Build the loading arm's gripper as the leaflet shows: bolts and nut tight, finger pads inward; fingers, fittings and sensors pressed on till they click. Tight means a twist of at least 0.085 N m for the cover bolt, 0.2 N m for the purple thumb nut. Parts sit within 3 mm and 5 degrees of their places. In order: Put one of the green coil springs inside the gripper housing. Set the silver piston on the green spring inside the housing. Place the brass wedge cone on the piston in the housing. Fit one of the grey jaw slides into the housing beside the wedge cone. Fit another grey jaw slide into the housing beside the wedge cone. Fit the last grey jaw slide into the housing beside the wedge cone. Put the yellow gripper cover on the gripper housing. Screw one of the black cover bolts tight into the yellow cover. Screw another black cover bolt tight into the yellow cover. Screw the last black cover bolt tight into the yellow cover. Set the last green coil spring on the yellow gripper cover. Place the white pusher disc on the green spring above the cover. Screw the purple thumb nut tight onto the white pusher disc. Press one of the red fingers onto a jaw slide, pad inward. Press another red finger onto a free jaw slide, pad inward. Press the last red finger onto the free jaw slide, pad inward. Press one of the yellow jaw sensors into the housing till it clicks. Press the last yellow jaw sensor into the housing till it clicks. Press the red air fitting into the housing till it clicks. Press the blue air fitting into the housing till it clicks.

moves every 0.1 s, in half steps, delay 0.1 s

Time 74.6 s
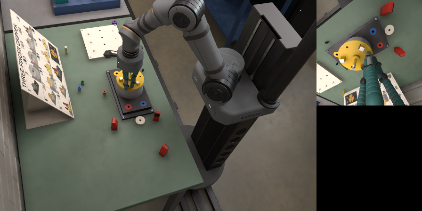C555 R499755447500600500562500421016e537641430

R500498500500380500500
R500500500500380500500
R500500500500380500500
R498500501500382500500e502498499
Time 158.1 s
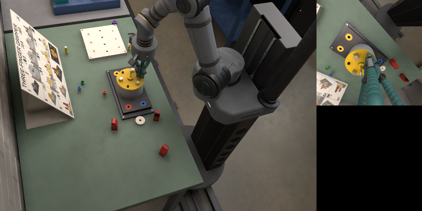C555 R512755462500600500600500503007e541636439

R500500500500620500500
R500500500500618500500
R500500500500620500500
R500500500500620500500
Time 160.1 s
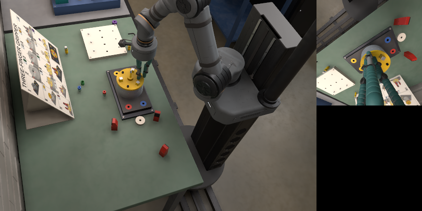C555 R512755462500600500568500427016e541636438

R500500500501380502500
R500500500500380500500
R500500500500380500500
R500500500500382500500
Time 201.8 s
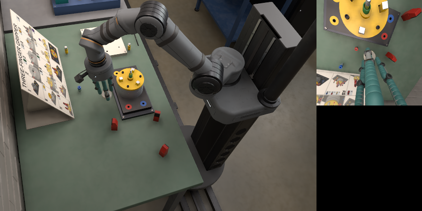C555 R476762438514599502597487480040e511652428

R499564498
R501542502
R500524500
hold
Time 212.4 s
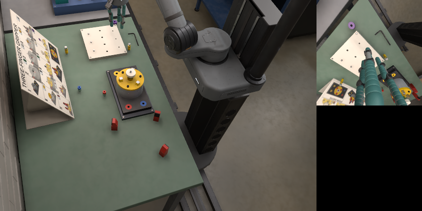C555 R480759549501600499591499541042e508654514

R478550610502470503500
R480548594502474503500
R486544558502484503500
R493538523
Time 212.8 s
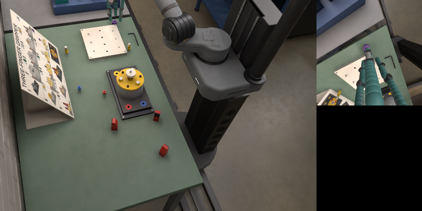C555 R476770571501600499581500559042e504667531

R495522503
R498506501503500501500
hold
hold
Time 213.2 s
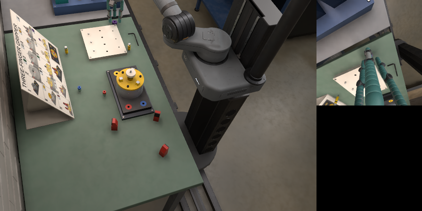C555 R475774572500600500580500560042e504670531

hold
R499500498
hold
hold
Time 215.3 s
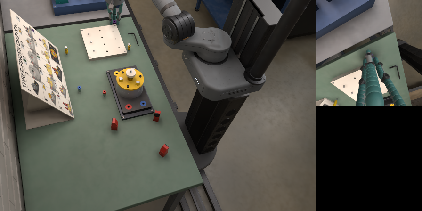C555 R475777571500600500580500560025e503670531

R513446452500462500500
R520450422500440500500
R525460398499420498500e518438421
R528464385499410498500
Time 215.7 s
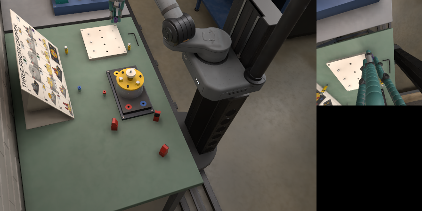C555 R477767562499600501561500579025e506659522

R530466383500410496500
R530464383500406496500
R528464382498406497500
R528464382498408497500
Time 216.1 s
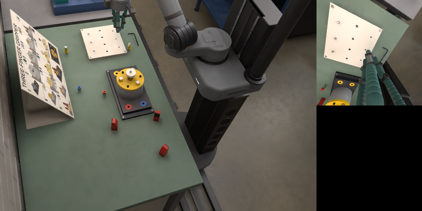C555 R483758534499600501489499599025e513643498

R530464381499406498500
R530464381499406498500
R528464382498406497500
R528464382500406496500
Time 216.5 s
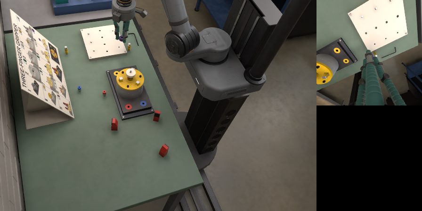C555 R489751512498600501434498575025e519635484

R528466382499406498500
R530466383499408498500
R528464382499408498500
R526464386499410498500
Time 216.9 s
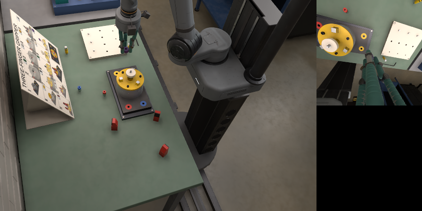C555 R495744486499600501401499516025e531628465

R526468393498414497500
R523476411498430497500
R516486434499448498500
R508504460497468499500
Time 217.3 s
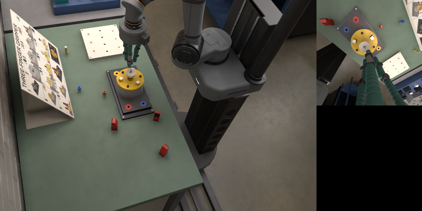C555 R500737462500600501412500452025e545625451

R503518482497486499500
R500516496
hold
R500500500500500500500
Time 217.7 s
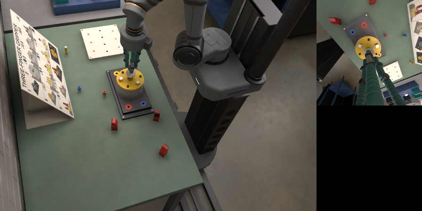C555 R501739459500600500418500443025e544625451

hold
hold
R500506500
R500514500
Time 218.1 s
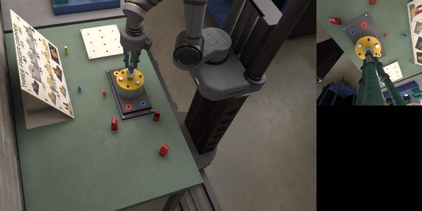C555 R501739459500600500418500443025e543625451

R500518500e487504494
R500516500e488506491
R500510500
hold
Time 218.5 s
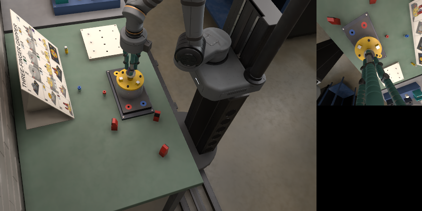C555 R501743459500600499418500443025e540626450

hold
R500502500500546500500e502506487
R500504500500594500500
R500504500500612500500
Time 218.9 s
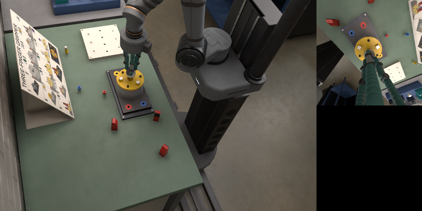C555 R501743459500600499411500454025e541626449

R500504500500614500500
R500504500500614500500
R500504500500614500500
R500504500499614498500
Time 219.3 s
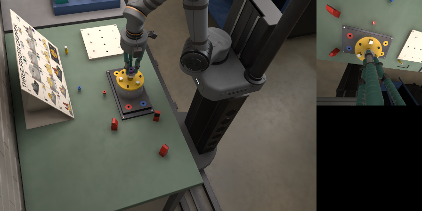C555 R501743458499600500411499545025e541627447

R500504500497614499500
R500504500498612501500
R500504500500614500500
R500504500500614500500
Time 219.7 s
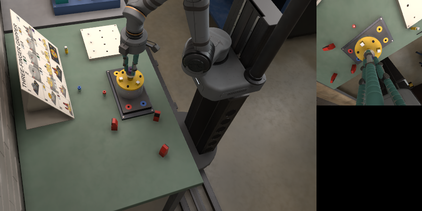C555 R501743458500600500465500594025e541628447

R500504500498612501500
R500504500498614501500
R500504500500614500500
R500504500499614498500
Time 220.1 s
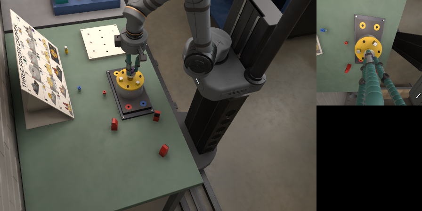C555 R501743458499600500546500589025e542628447

R500504500498616501500
R500504500500614500500
R500504500500614500500
R500504500500614500500
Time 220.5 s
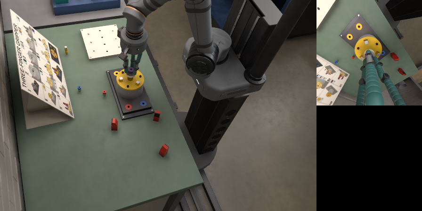C555 R501743458500600500599500514025e542629446

R500504500500614500500
R500504500498614501500e503508498
R500504500498614501500
R500504500500614500500
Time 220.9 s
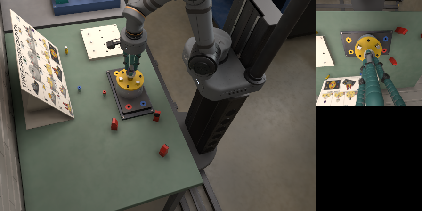C555 R501743459500600500582500443025e543629446

R500502500499612498500
R500502500499612498500
R500504500500608500514
R500502500500566500508
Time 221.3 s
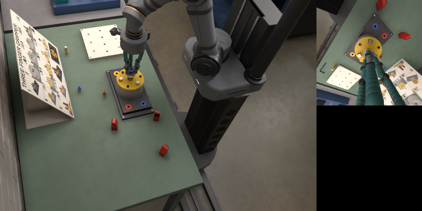C555 R501743459500600500512500401025e543630446

R500502500499524498500
hold
R500500500500490500500
R500500500501448502500
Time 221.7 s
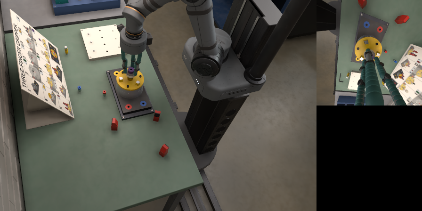C555 R501743459500600500482500402034e543630446

R500500500500404500500
R500500500500384500500
R500500500500382500500
R500498500500380500500
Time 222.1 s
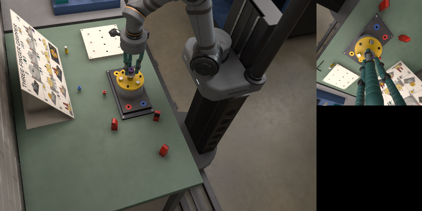C555 R501743459500600500550500413034e542629446

R500498500500380500500
R500500500500380500500
R500500500500380500500e502502499
R500500500500382500500
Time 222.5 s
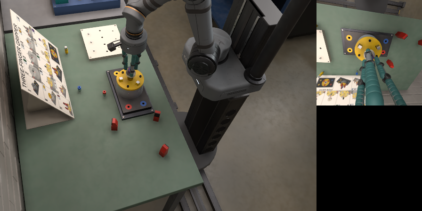C555 R501743459500600500597500474034e542629446

R502500499500382500500
R500500500500380500500
R498500501500380500500
R500500500500380500500
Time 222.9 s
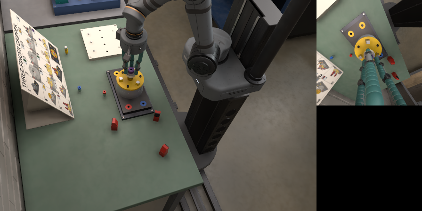C555 R501743458500600500581500559034e542629446

R500500500500380500500
R500500500500380500500
R500500500500380500500
R500498500500382500500
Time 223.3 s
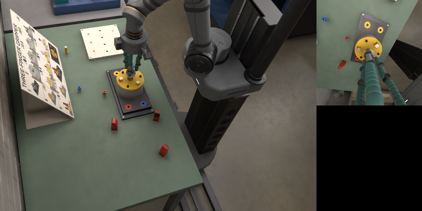C555 R501743459500600500504500600034e541628447

R500498500500380500500
R500500500500380500500
R498500501500382500500
R500500500500382500500e500502500
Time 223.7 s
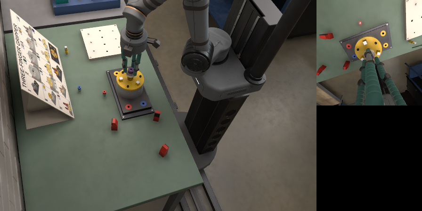C555 R501743458500600500424500565034e541627448

R500500500500380500500
R502500499502380499500
R501500502503388501500
R498500501500430500500
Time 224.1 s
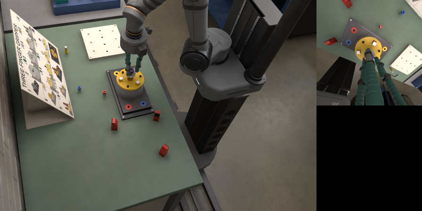C555 R501743458500600500402500482034e541627448

hold
hold
R500500500500500500500
hold
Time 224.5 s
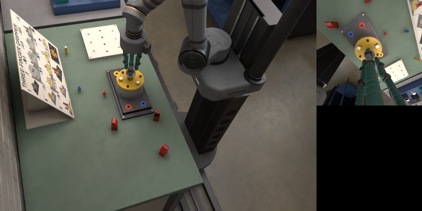C555 R501743458500600500412500453034e541627448

hold
R500500500500502500483
hold
hold
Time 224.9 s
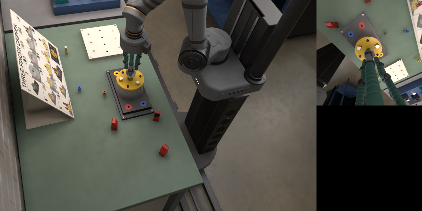C555 R501743459500600500412500453027e541627448

hold
hold
hold
R500500500500508500500
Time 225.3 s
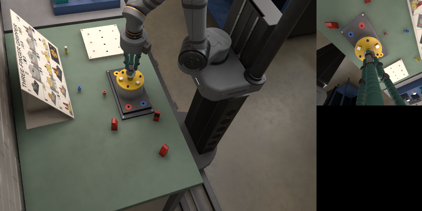C555 R501743458500600500412500453025e541627448

R500500500500548500500
R500500500500594500500
R500500500500616500500
R500500500500620500500
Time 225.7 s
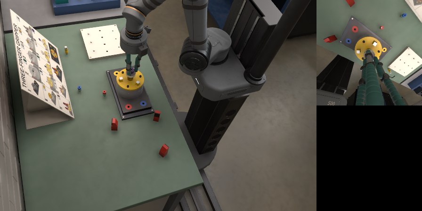C555 R501743458500600500400500509025e541627448

R500500500500618500500
R500500500500618500500
R500500500500620500500
R500500500500620500500
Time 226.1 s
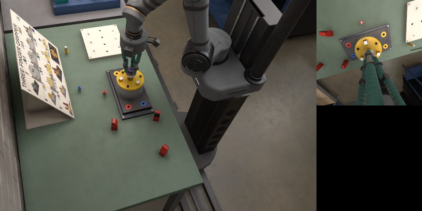C555 R501743458500600500436500577025e541628447

R500500500498620501500
R500500500498620501500
R500500500500620500500
R500500500500620500500
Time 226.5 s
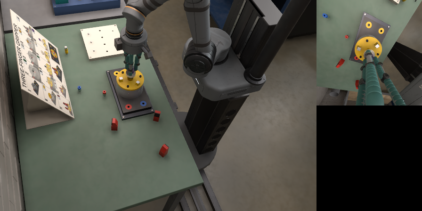C555 R501743459500600500519500598025e542628447

R500500500498620501500
R500500500498620501500
R500500500500620500500
R500500500500620500500
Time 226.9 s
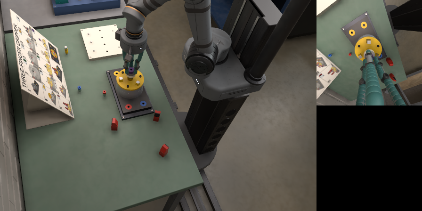C555 R501743459500600500589500546025e542628446

R500500500498620501500
R500500500500620500500
R500500500500620500500
R500500500498620501500
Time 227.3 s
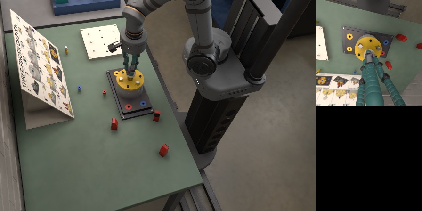C555 R501743459500600500591500459025e542629446

R500500500500620500500
R500500500500622500500
R500500500500620500500
R500500500500612500514
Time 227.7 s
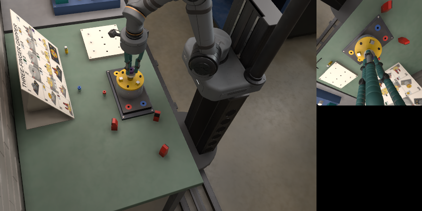C555 R501743458500600500513500401025e543629446

R500500500498568501508
R500500500500524500500
R500500500500504500500
hold
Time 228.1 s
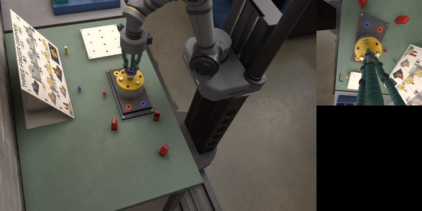C555 R501743458500600500483500402025e543630446

hold
hold
hold
R500500500500492500500
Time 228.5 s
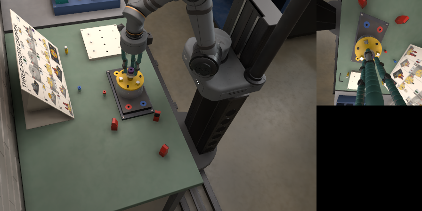C555 R501743458500600500483500402034e543630446

R500500500500450500500e503504498
R500500500500406500500
R500500500500384500500
R498500501500382500500
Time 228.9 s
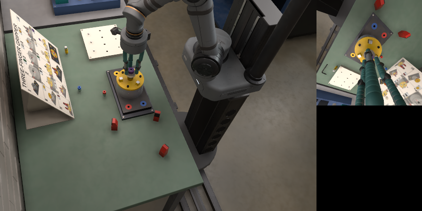C555 R501743458500600500529500404034e543630446

R498500501500380500500
R502500499501380502500
R502500499501378502500
R500500500500380500500
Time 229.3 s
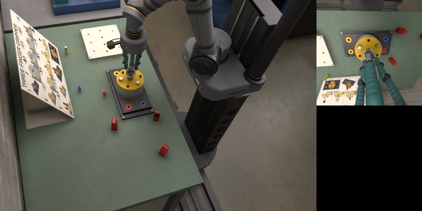C555 R501743458499600500597501475034e543629446

R500500500502382499500
R500500500500382500500
R500500500500380500500
R500500500500380500500
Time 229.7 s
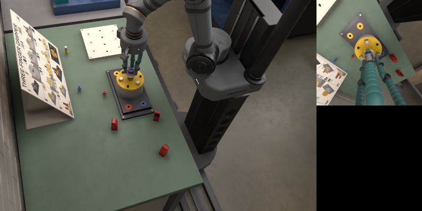C555 R501743458500600500587500550034e542629446

R498500501500382500500
R500500500500380500500e500502500
R500500500500380500500
R502500499500382500500
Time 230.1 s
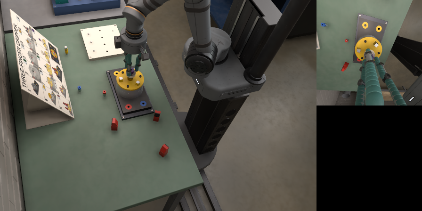C555 R501743459500600500515500599034e542628446

R500500500502382499500
R498500501502380499500
R500500500500380500500
R503500501500380500500
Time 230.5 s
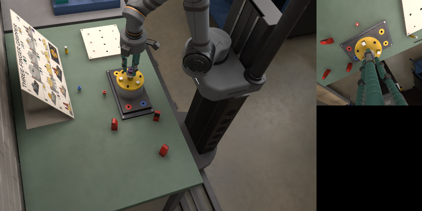C555 R501743459500600500433500574034e542628447

R500500500500380500500
R498500501500380500500
R500500500500380500500
R500500500500380500500
